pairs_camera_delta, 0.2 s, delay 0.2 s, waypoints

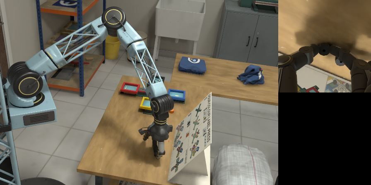R 88 295 1625, -6 87 48, -24 -48 84, 20, tips 0 -24 175, 30 113 166, 0 19 177, -30 113 166. Base. Camera 1117, 7 -85 -52

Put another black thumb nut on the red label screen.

position x=+1 y=-15 z=-5 rotation rx=+0.0 ry=-0.2 rz=-0.6 grip=-15 thumb thumb_x=+0 thumb_y=+11 thumb_z=-4 index index_x=+0 index_y=-12 index_z=+7 middle middle_x=+0 middle_y=-17 middle_z=-6 ring ring_x=+0 ring_y=-13 ring_z=+8
